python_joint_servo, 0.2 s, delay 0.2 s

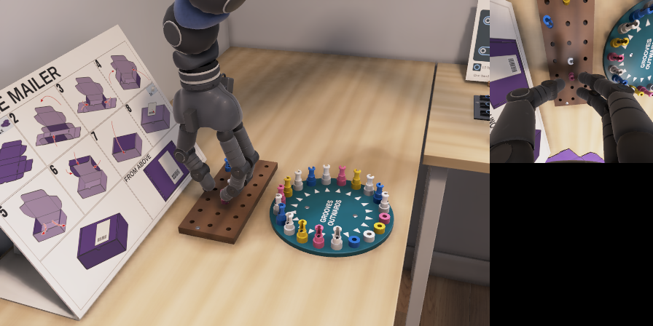R joints 133 17 -130 93 -67 42 -15, 792 -96 60, -6 -3 -100, -99 11 6, 21, tips 0 -23 176, 15 21 178, -15 21 178. Torso joints 313. Base. Camera 477 541 538, 33 -78 -53, -93 -36 -5
arm.servo_j([2.322, 0.298, -2.261, 1.629, -1.172, 0.731, -0.260])
arm.gripper.move(0.021)
arm.move_thumb(0.000, -0.023, 0.176)
arm.move_index(0.015, 0.021, 0.178)
arm.move_middle(-0.015, 0.021, 0.178)
torso.move(0.313)
base.move(0.000, 0.000, 0.000)

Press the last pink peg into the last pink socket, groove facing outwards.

arm.servo_j([2.312, 0.304, -2.258, 1.639, -1.165, 0.713, -0.251])
arm.gripper.move(0.012)
arm.move_thumb(0.000, -0.019, 0.176)
arm.move_index(0.015, 0.016, 0.178)
arm.move_middle(-0.015, 0.016, 0.178)
